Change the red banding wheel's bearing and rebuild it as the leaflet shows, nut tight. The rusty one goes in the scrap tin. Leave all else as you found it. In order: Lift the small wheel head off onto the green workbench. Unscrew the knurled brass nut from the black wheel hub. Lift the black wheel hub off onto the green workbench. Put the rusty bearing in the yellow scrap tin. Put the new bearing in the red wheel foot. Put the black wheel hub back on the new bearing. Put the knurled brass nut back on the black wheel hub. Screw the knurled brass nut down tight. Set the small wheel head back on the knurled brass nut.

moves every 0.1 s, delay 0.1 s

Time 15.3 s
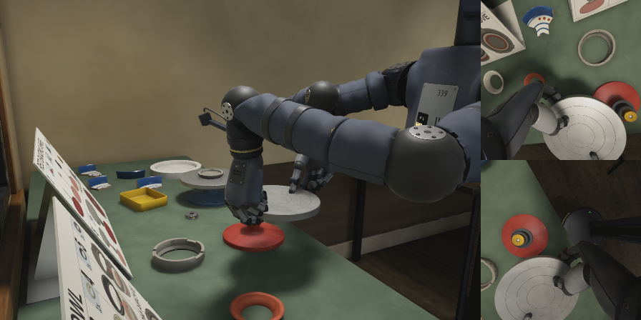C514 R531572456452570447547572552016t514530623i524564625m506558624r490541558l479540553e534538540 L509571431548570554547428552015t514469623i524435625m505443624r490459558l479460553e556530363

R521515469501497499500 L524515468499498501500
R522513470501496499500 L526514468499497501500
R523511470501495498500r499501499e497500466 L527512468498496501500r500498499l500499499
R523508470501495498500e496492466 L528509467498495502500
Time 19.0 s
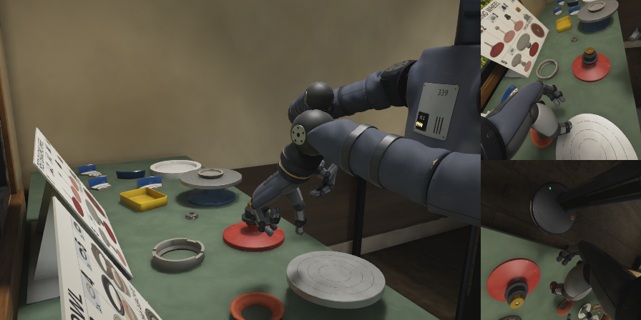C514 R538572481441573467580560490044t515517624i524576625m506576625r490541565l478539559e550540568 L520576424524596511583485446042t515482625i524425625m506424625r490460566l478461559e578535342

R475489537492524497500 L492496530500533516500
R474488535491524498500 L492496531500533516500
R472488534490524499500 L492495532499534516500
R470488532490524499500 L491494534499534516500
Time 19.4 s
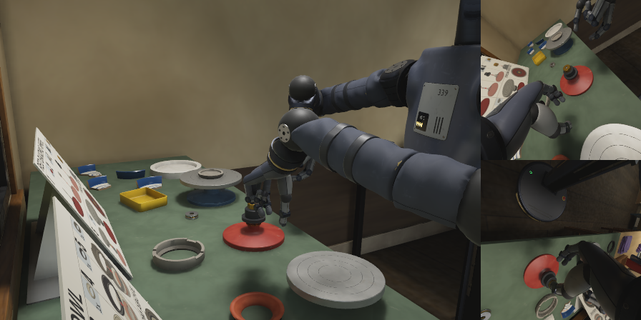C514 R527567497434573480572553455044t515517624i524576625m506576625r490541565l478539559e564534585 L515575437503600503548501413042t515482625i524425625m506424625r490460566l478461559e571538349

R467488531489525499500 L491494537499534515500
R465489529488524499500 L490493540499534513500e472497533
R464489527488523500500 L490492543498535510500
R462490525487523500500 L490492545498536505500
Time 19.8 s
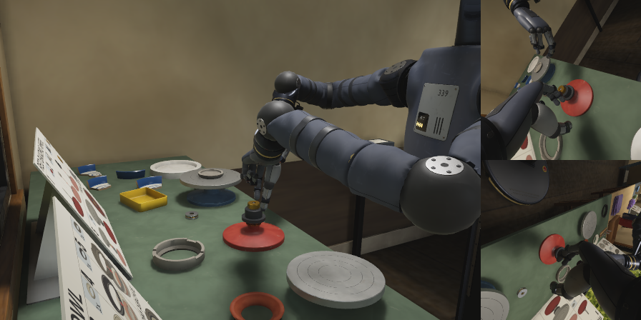C514 R512562510431572493550541424044t515517624i524576625m506576625r490541565l478539559e575528593 L510571454485599504498504400042t515482625i524425625m506424625r490460566l478461559e560538361

R461490524486523500500 L491494544497536499500
R460492522486522500500 L493497536495536495500
R458492520486521500500 L496500527494536494500
R457493518485520499500 L497506520494536494500e485481568
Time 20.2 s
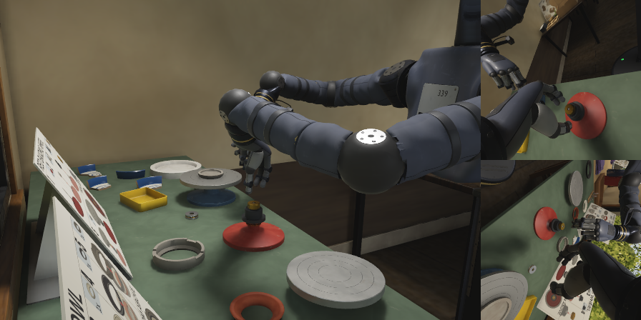C514 R495558521431572502521523405044t515517624i524576625m506576625r490541565l478539559e579526594 L507570471491599506447500415042t515482625i524425625m506424625r490460566l478461559e547534387

R458493517485520500500 L498512515494534494500e491476567
R460495515486518500500 L499520509495525496500e497480551
R464496512487515500500 L499525504497514499500e500494533
R472497507490511500500 L499524500499506500500
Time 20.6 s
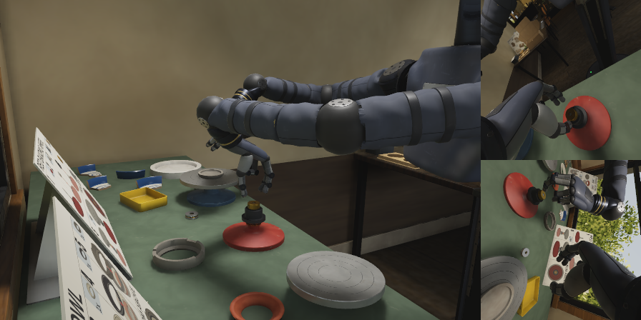C514 R477556528433574505494501400044t515517624i524576625m506576625r490541565l478539559e575529592 L507576477500600501416500445042t515482625i524425625m506424625r490460566l478461559e542526413

R482498503494508500500 L499520499
R491499501 L499512499
L500504500
hold
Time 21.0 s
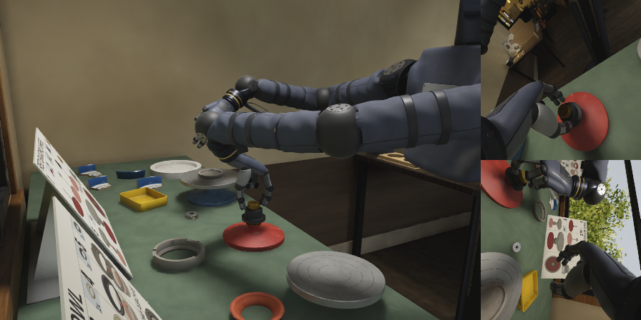C514 R470555530434575505484493402044t515517624i524576625m506576625r490541565l478539559e571532590 L507583477500600500415500448042t515482625i524425625m506424625r490460566l478461559e543528418

hold
R501500499500500500500
Le499495499
R500499500 Le498491499
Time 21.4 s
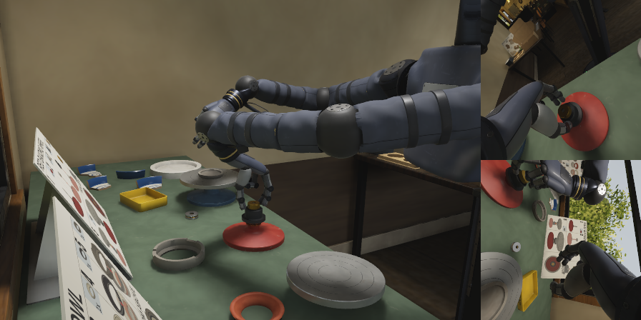C514 R470555530434575505484493402044t515517624i524576625m506576625r490541565l478539559e572532590 L507583477500600500415500448042t515482625i524425625m506424625r490460566l478461559e543528418

Re500497501 Le498489500
hold
hold
hold
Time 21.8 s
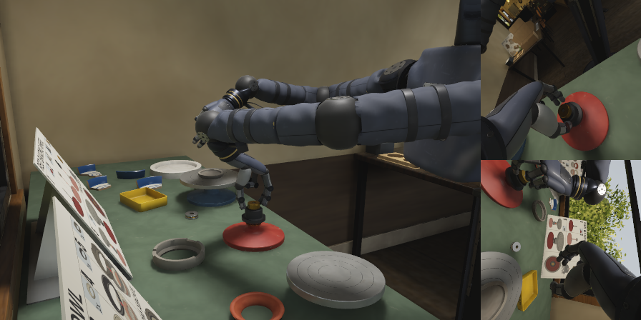C514 R470555530434575505484493402044t515517624i524576625m506576625r490541565l478539559e572531590 L507583477500600500415500448042t515482625i524425625m506424625r490460566l478461559e543525418

hold
L501500499t500491500i500507501m500508500
L502499499t500487500i500511501m500512500
L502499499500499500500t500487500i500512500m500512500
Lt500493498i499504499m500503499
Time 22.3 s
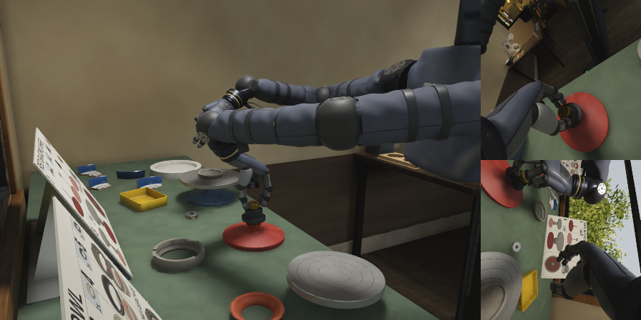C514 R470555530434575505484493402044t515517624i524576625m506576625r490541565l478539559e571531590 L507583476500600500415500448027t515474625i524432626m506433626r490460566l478461559e543525417

L501500500500499500500t502475491i498510496m500509495r500500498l501500499
Lt506457478i497519492m499518490r500500497l501500497
Lt508449468i497526488m499523487
L501499501t508449466i496527488m499524487r500500497
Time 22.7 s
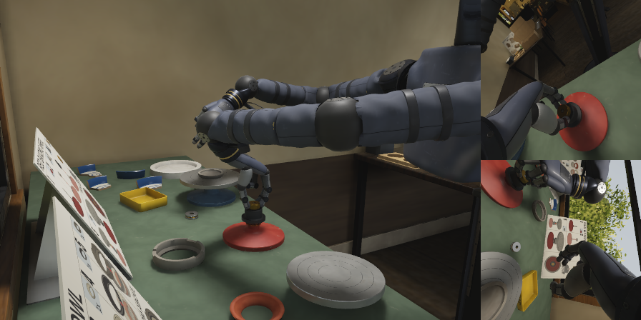C514 R470555530434575505484493402044t515517624i524576625m506576625r490541565l478539559e571531590 L507583476500600500416500447020t515471624i524435625m506435624r490460564l479461557e542525416

L502499501500499500500t509447465i494529487m500527486r500500497l500500498
L503499503500498500500t509451468i489520491l501500498e499495498
L503499503500495500500t508455474i489518493m503523489r500500497l501499498e499496493
R501500501 L502499504500490500500t508461479i493518493m502521490l500499498
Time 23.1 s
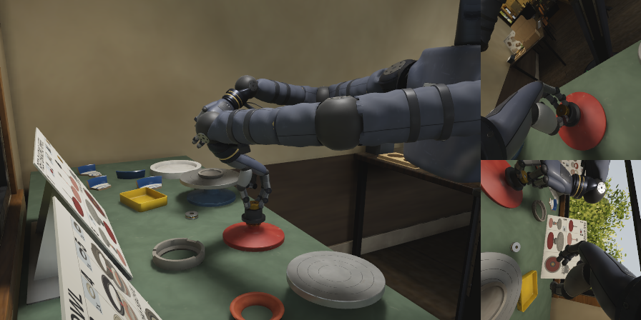C514 R470555530434575505484493401044t515517624i524576625m506576625r490541565l478539559e571531590 L507583475500600500417500444017t513468623i528439624m504434625r490460561l479460555e542524415

L502499504500488500500t508467485i493514495m502518492r500499497l500500498
L501499505500488500500t510472488i495512495m504516493l500500498
Lt510475490i495511496m501515494r500499498l500499498
L500499503500497500500t510476492i497511496
